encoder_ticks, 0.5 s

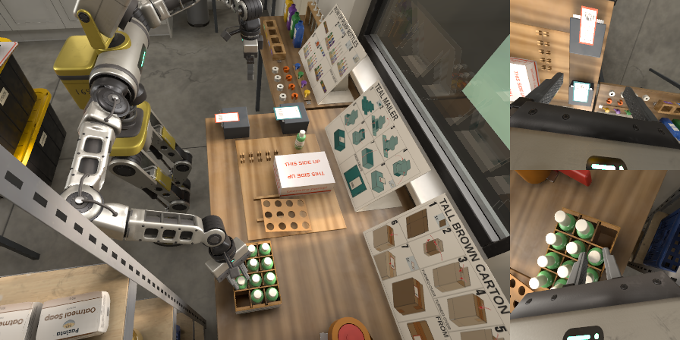R joints 49 92 -72 93 -120 52 69, 388 -620 107, 31 -40 -86, -79 -61 0, 29. L joints 104 28 -90 92 -77 96 -116, 456 96 294, 0 0 -100, 0 100 0, 110. Torso joints 446. Base. Camera 388 -794 948, 7 54 -84, 100 -7 4
2606,3100,1229,3105,682,2638,2833,29,3234,2369,1024,3092,1169,3144,731,110,446,0,0,2048

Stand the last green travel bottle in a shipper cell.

2646,3074,1303,3215,685,2737,2757,31,3234,2369,1024,3091,1169,3144,731,110,446,0,0,2048
